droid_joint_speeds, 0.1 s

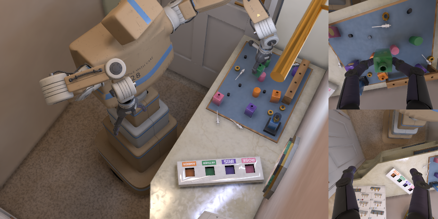R joints 159 28 -111 111 -84 59 75, 282 -226 1210, 0 0 -100, 0 100 0, 126, tips 0 -74 146, 0 74 147. L joints -48 132 36 89 -70 26 37, 403 458 994, 0 1 -100, -7 100 1, 35, tips 0 26 146, 0 -26 147. Torso joints 507. Base. Camera 888 -582 2571, -36 31 -88, 69 72 -2

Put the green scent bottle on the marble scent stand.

[0.01, 0.00, 0.00, -0.01, 0.00, 0.01, -0.01, 0.00, 0.000, 0.000, 0.000, 0.000, 0.000, 0.000, 0.11, 0.00, 0.01, 0.05, -0.08, 0.05, 1.67, 0.84, 0.000, 0.000, 0.000, 0.000, 0.000, 0.000, -0.002, 0.000, 0.000, 0.00]
